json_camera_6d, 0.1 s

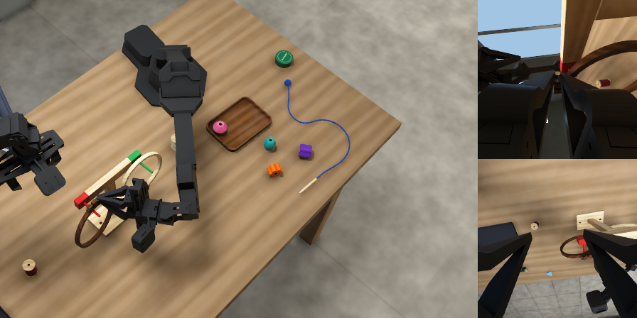R -438 40 1382, -11 48 87, 74 -54 40, 66. L -310 93 1460, -99 -12 11, 0 67 75, 7. Camera 1522, 10 -52 -85
{"right": {"position": [-0.438, 0.040, 1.382], "rotation": [-0.662, -0.689, 0.297, 0.741, -0.542, 0.396], "gripper": 0.066}, "left": {"position": [-0.310, 0.093, 1.460], "rotation": [0.158, -0.737, 0.657, 0.002, 0.666, 0.746], "gripper": 0.007}}

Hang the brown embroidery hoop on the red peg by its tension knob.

{"right": {"position": [-0.438, 0.040, 1.382], "rotation": [-0.663, -0.687, 0.297, 0.740, -0.543, 0.396], "gripper": 0.066}, "left": {"position": [-0.311, 0.094, 1.465], "rotation": [0.155, -0.731, 0.664, -0.010, 0.671, 0.741], "gripper": 0.002}}
